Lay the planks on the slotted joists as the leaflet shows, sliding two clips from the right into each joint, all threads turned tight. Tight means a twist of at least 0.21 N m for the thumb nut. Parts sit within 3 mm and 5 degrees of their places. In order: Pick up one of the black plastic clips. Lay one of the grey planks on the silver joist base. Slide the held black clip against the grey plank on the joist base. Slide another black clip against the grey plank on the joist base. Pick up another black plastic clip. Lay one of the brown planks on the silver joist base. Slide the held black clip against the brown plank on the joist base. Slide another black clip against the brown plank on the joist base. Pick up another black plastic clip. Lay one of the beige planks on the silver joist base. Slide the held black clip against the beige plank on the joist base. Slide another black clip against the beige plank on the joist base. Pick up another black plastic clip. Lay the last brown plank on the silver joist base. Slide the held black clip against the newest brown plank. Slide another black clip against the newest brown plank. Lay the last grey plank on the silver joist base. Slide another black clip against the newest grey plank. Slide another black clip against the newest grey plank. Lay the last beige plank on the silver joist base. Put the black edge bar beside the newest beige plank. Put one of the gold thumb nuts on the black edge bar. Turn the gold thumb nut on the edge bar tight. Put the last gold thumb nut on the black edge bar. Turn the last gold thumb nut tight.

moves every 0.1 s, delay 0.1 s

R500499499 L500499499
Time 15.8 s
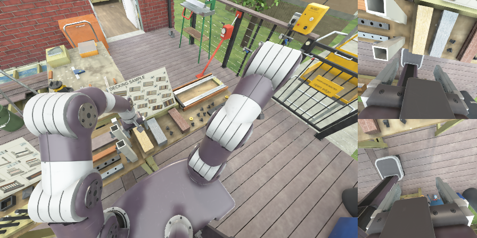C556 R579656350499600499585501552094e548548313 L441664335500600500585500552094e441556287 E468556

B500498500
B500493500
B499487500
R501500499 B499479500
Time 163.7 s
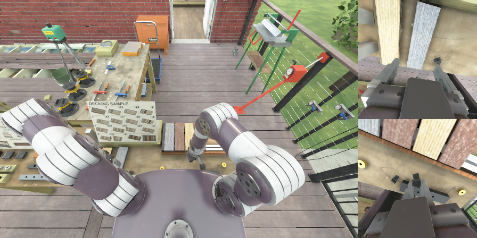C555 R525706315499600500581501558019e530580303 L397701304500600500600500498094e402574300 E500555

R554502517500480499500
R554501518500480499500
R553500519500480500500
R552499520500480500500
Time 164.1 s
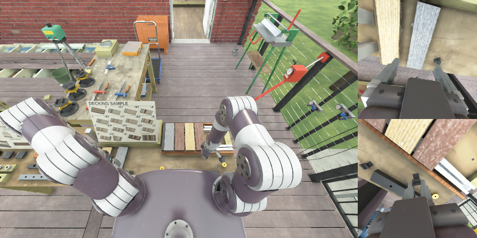C555 R546706322500600500562500578019e546579314 L398701304500600500600500498094e402574300 E500555

R552499520500479500500
R553499521500479499500
R553499521500480499500
R553499521500480499500
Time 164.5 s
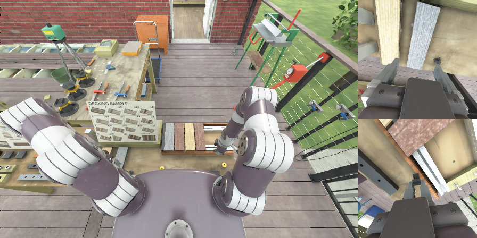C555 R567706329500600500537500593019e564579322 L397701303500600500600500498094e402574300 E500555

R553499521500480499500
R552500521499480499500
R549500519499481500500
R542502517500484500500
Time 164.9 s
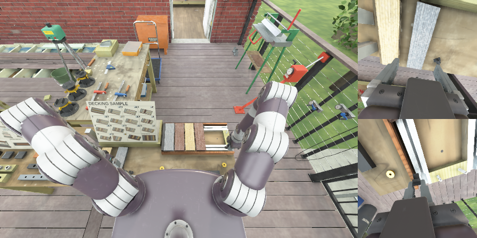C555 R586706335500600499510501600019e580580325 L397701303500600500600500498094e402574300 E500555

R528510512501489500500
R514520505
R505520502
R501515501
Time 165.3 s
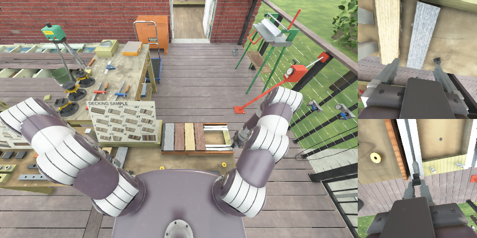C555 R594712339500600500500500600019e585587325 L397701303500600500600500498094e402574300 E500555

R500508501500499500500
hold
R500500501500500500500
hold
hold
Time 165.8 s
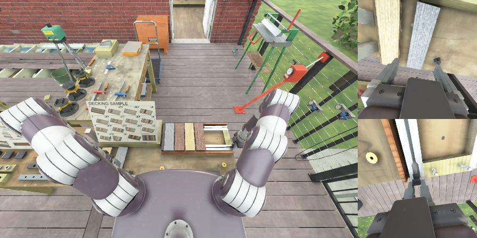C555 R594714339500600500500500600019e586589326 L397701303500600500600500498094e402574300 E500555

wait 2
R499502501
R497504501
R496506501
R496506501
R496504502
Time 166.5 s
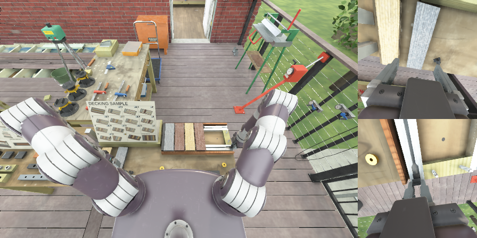C555 R593715339500600500500500600019e585590327 L397701303500600500600500498094e402574300 E500555

R495504502
R495505503
R495504502
R496505501
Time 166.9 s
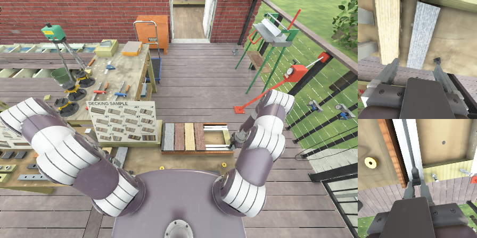C555 R591717339500600500500500600019e584591328 L397701303500600500600500498094e402574300 E500555

R498505500
R499504500
hold
hold
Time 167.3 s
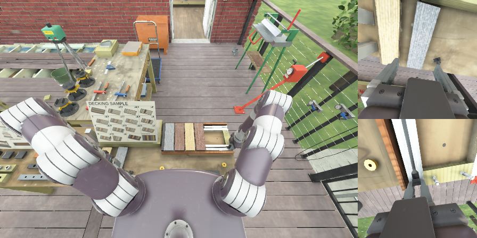C555 R590717339500600500500500600019e583592329 L397701304500600500600500498094e402574300 E500555

R491503500
R480502501
R469501501
R462500501
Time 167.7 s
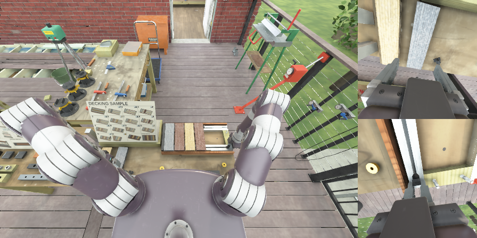C555 R585718339500600500500500600019e578591331 L397701304500600500600500498094e402574300 E500555

R457500501
R454500501
R453500502
R454500502
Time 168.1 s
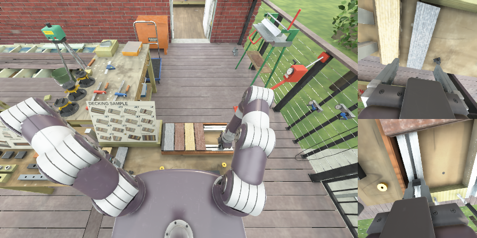C555 R567717339501600500500500600019e563591335 L397701303500600500600500498094e402574300 E500555

R459500502500500501500
R466500502
R475500502
R483500502500500501510
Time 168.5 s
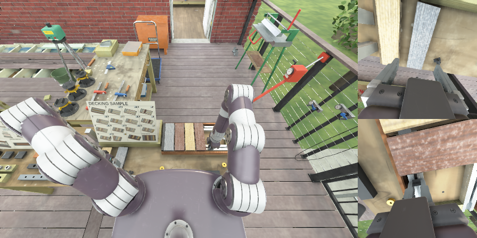C555 R552718339501600500500500600019e550591337 L397701303500600500600500498094e402574300 E500555

R492500502500500501509
R498500501
R501500500500500500500
hold
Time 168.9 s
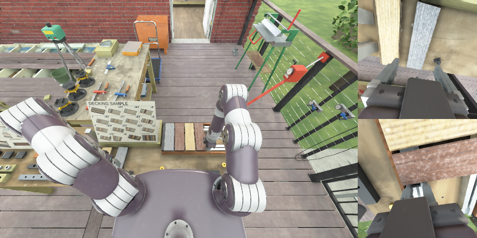C555 R548717339500600500500500600028e548590337 L397701303500600500600500498094e402574300 E500555

hold
R500501501
hold
hold
R503494501
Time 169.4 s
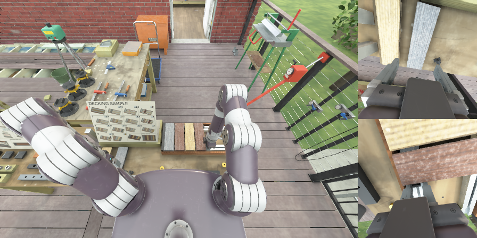C555 R548717339500600500500500600028e548590337 L397701303500600500600500498094e402574300 E500555

R505487501500500500518
R502478499500499500500
R497475496500496500500
R488482491500491500500
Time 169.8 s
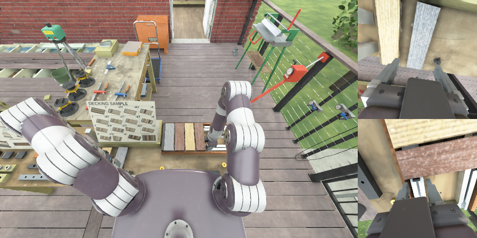C555 R549709339500600500497500600046e548583334 L397701303500600500600500498094e402574300 E500555

R481493485499487500500
R475500481499483500500
R473501479500481500500
R472501479500480500500
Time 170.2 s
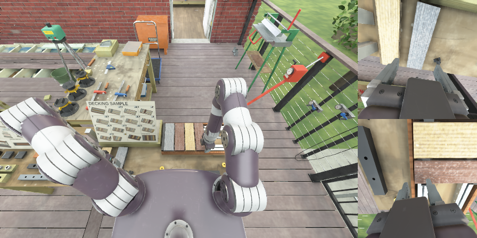C555 R539708331501600500475500597046e539581333 L397701303500600500600500498094e402574300 E500555

R472502478500480501500
R472502479499481501500
R472501478499481501500
R472501479500480500500
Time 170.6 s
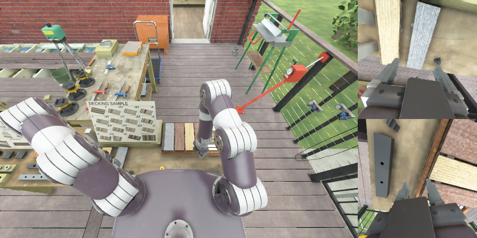C555 R528708322501600500449500586046e525581330 L397701303500600500600500498094e402574300 E500555

R472502478500480500500
R472502478500481501500
R472501479499481501500
R472501479499481501500
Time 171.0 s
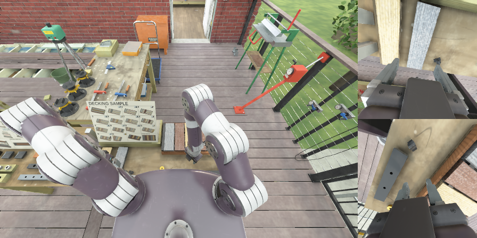C555 R516708313501600500427500569046e510582323 L398701304500600500600500498094e402574300 E500555

R472501479499481501500
R474502480500482501500
R477504482500483501500
R485511488499489501500
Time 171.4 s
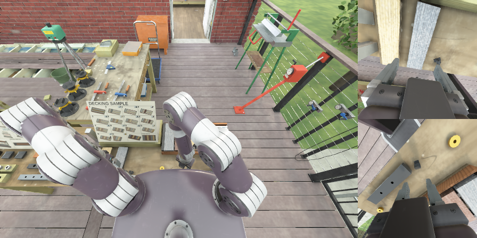C555 R505709304501600501412500547046e496583313 L398701304500600500600500498094e402574300 E500555

R492516495499494500500
R497513499
R500505501500499501500
Re496501504
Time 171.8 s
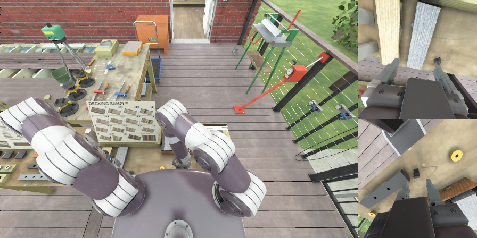C555 R503714303501600500409501542046e493588312 L398701304500600500600500498094e402574300 E500555

R501500501
hold
hold
hold
L501510500500501500490
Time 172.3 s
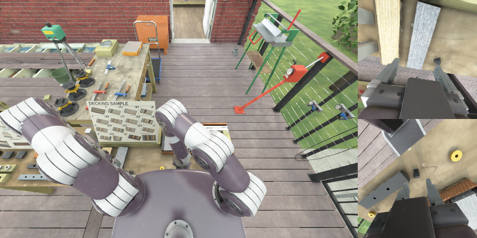C555 R503714303500600500409500542046e493588313 L398701304500600500600500498094e402574300 E500555

R501501501500500500479 L501523500
R501507501 L501536499500501501500
R500514501500501500500 L501543499500502501500
R501518501 L501540499
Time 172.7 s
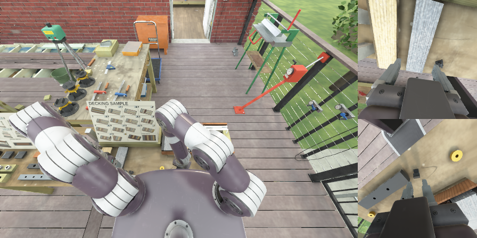C555 R503715303500600500409500542025e492591313 L398712303500600500600500497084e397587304 E500555

R501518501 L501532500
R501517500 L501525501
R501515500 L501520501
R501509501 L501512501
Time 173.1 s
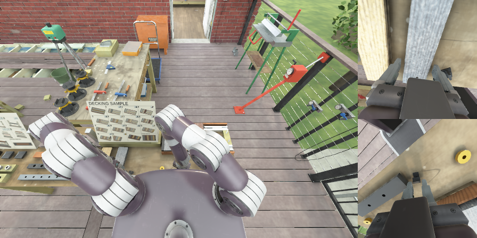C555 R503723303500600500410500543025e491599314 L398725303500600500600500495084e395599305 E500555

hold
hold
R501500500499501500475 L501499501500500500460
L501500501500500500460
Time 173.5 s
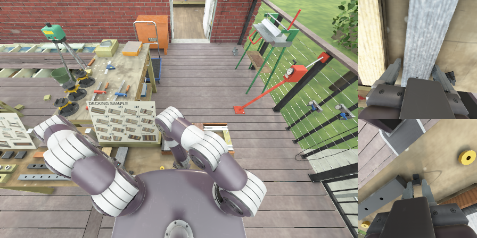C555 R503724303500600500410500543025e491599315 L398727303500600500600500495084e395600305 E500555

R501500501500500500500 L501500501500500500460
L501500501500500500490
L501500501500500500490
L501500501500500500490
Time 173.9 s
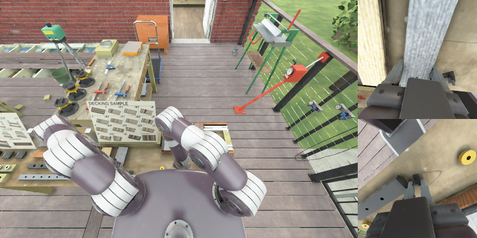C555 R503724303500600500410500543019e491599315 L398727303500600500600500495068e395600305 E500555

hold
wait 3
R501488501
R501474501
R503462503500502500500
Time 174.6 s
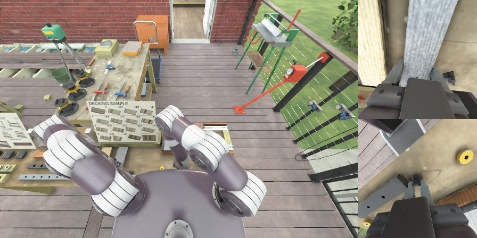C555 R503719303500600500410500543019e491594314 L398727303500600500600500495068e395600305 E500555

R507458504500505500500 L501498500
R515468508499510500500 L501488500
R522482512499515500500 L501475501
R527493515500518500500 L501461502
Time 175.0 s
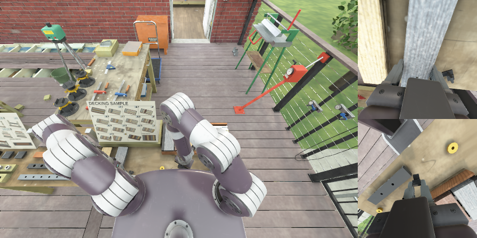C555 R508706305500600500417500555019e501580316 L398722303500600500600500495068e396595305 E500555

R528498516500519500500 L505453502
R528500515500520499500 L517460501
R529500515500520499500 L531474502
R529501516500520500500 L545489503
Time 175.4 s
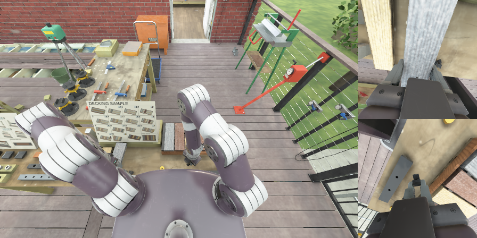C555 R519705311500600500435500576019e513580324 L404707303500600500600500496068e403580305 E500555

R529501516500520500500 L553496504500499500500
R529501516500520499500 L558499503
R528500516500520499500 L558499503
R528500516500520500500 L558500503501499498500
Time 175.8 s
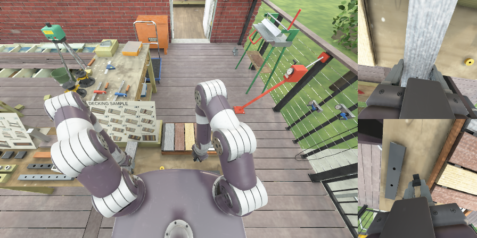C555 R530706317500600499459501591019e528580329 L426706304498600499600502497068e420580316 E500555

R528500515501520500500 L558500503
R528500515500520499500 L558499503
R528500516500520499500 L558499502500500499500
R528500516500520500500 L558500503500499499500
